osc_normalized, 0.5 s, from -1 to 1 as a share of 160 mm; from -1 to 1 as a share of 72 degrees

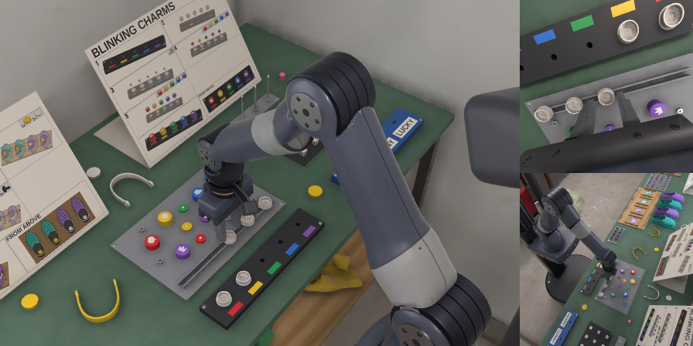R 522 -56 849, -2 0 -100, 1 100 0, 36. Base. Camera -52 570 1874, 43 -55 -71, -79 -62 0

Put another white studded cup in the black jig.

[0.001, -0.005, -0.091, 0.002, -0.001, 0.005, 0.35, 0.000, 0.000, 0.000]
